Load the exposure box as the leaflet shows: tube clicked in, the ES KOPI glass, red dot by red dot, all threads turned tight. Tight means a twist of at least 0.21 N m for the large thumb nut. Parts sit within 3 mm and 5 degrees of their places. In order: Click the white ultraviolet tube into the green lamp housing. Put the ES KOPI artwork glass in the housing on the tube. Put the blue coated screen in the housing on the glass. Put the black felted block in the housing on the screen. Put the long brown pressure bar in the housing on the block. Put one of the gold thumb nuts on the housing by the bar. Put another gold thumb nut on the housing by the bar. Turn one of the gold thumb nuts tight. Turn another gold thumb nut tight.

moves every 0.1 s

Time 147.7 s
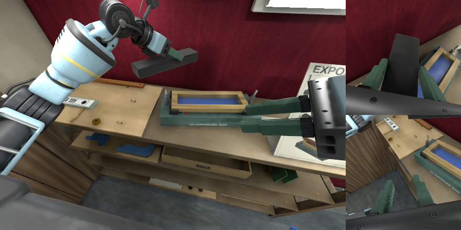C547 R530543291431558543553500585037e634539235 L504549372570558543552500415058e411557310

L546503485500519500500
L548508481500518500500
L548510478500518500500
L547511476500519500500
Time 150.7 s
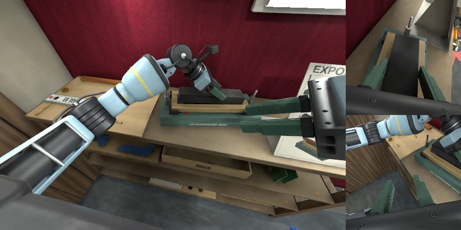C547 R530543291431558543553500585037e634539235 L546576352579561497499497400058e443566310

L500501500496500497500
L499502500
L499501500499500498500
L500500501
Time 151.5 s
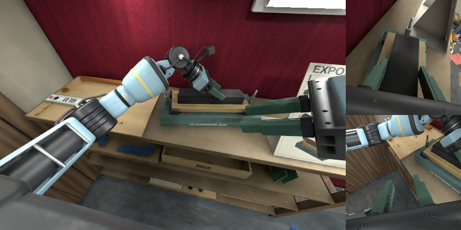C547 R530543291431558543553500585037e634539235 L546577353582558495497495400058e443567310

L499500499505500499500
L499502498
L499504498501500500500
L499505499501500500500
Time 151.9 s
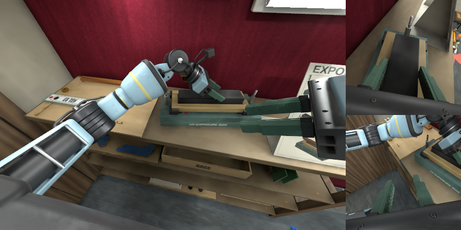C547 R530543291431558543553500585037e634539235 L545579352582557497497499400058e441569309

L499504500
L499504500
L499504499501500500500
L500504499
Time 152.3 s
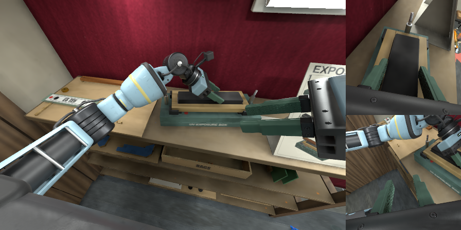C547 R530543291431558543553500585037e634539235 L545580352582557498497500400058e441570309

L500504500
hold
L499501500
L499501500500499500500
hold
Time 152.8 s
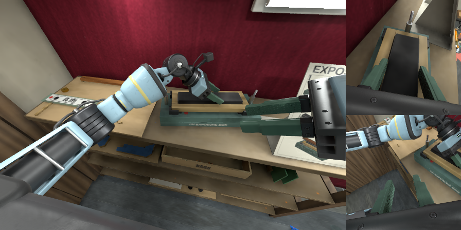C547 R530543291431558543553500585037e634539235 L545581352582557498497501400058e440571309

hold
L500501500500500500515
hold
hold
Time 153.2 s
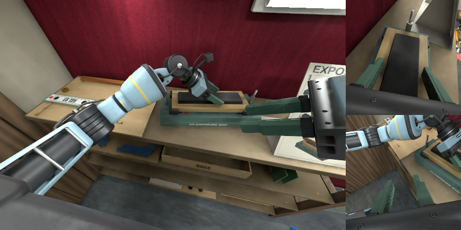C547 R530543291431558543553500585037e634539235 L545581352582557499498501400073e440571309

hold
L500498500
L500490500
L500481500
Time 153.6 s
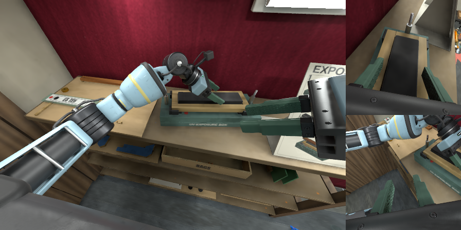C547 R530543291431558543553500585037e634539235 L545579352582557499498501400073e440570309

L499472500
L497466501500499500488
L488466504500496500500
L477471507500493500481
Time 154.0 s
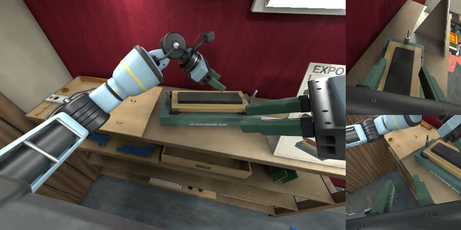C547 R530543291431557543553500585037e634539235 L541565353582557502502501400054e439564311

L464479511500489499500
L455486513500486499495
L452490512500485500500
L455491508500486500500
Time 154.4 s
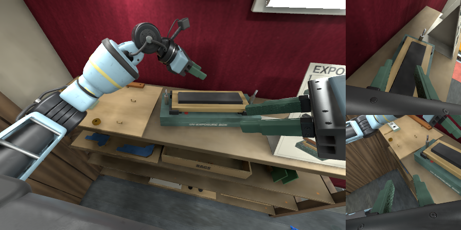C547 R530543291431557543553500585037e634539235 L522559358580556519522501403042e423563311

L465493505500490500500
L476495504500493500500
L489498502
L497500501500499500500
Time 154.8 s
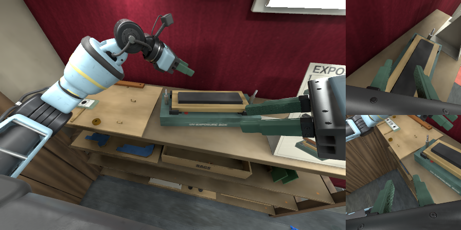C547 R530543291431558543553500585037e634539235 L514557359578556526531501405042e413563309

L500500500
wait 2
B500503499
B501508496
B503513493
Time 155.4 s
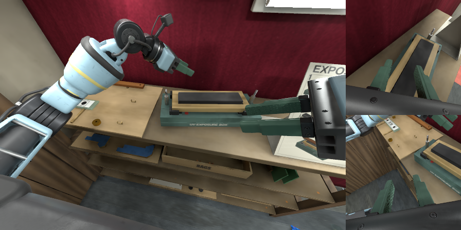C547 R530543291430557543553500585037e634539235 L513557359578556526531501405042e413563309

B504519490
B504523488
B504527486
B505531485
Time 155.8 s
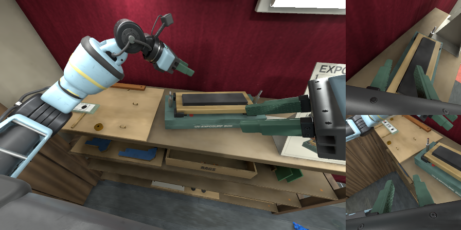C547 R530543291430557543553500585037e634539235 L513557359578556526531501405042e413563309

B506533483
B507535482
B507536481
B506536481
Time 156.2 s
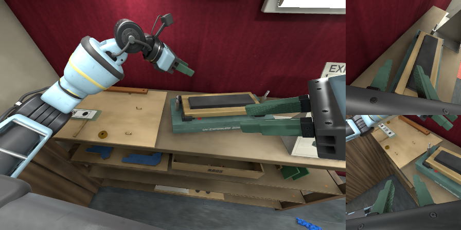C547 R530543291431557543553500585037e635539235 L514557359578556526531501405042e414563308

B506535482
B506533483
B506531484
B505528485
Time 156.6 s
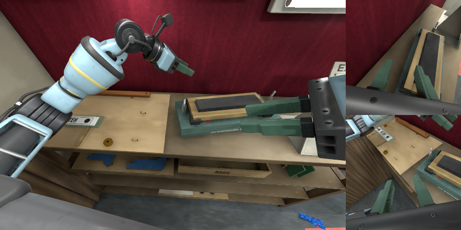C547 R530543291431558543553500585037e635539235 L514557359578556526531501405042e414563308

B504524487
B503519490
B503514493
B502509495
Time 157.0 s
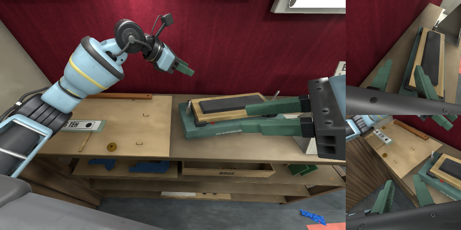C547 R530543291431558543553500585037e634539235 L514557359578556526531501405042e413563309

B501504498
hold
hold
hold
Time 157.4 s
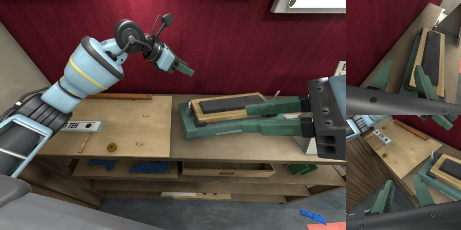C547 R530543291431557543553500585037e634539235 L513557359578556526531501405042e413563309

hold
L491503502500502500500
L480506504500504500500
L467510508500506500500
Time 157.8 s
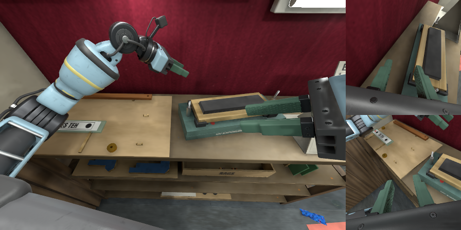C547 R530543291431557543553500585037e634539235 L509558360579556524528501404042e410563308

L458512509500508499500
L453514508500510499500
L451515506500510500500
L450516504500510500500
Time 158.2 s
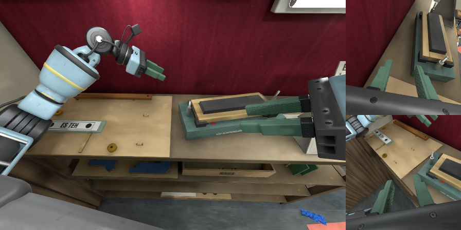C547 R530543291431557543553500585037e634539235 L487565364582556512514501401042e400566303

L450516503500510500500
L451516505500508499500
L451516508500507499500
L451516511500505500500
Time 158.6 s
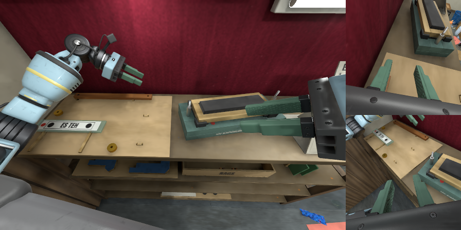C547 R530543291431557543553500585037e634539235 L465572367584554502502501400042e392568299

L452517512500504500500
L454516511500503500500
L457515508500503500500
L466511505
